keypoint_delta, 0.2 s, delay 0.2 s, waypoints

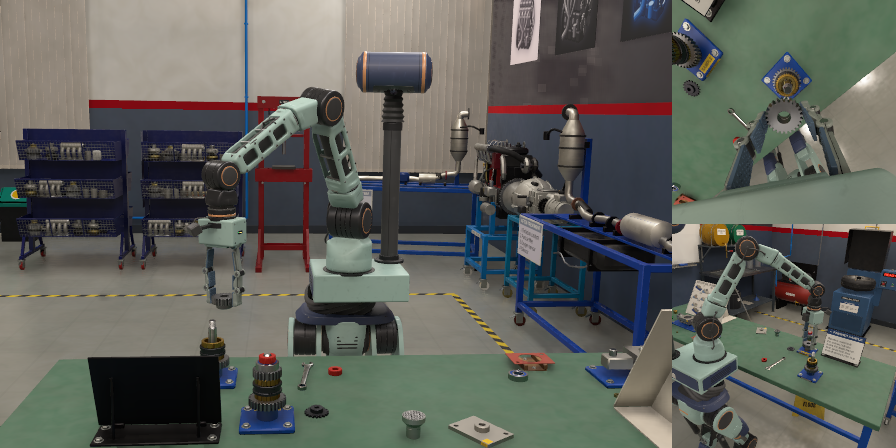R -254 426 1577, 2 100 1, -91 1 41, 57. Base. Camera 628, 0 16 99, 100 -2 0

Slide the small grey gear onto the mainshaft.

R476518480488501501505500494 B499500500
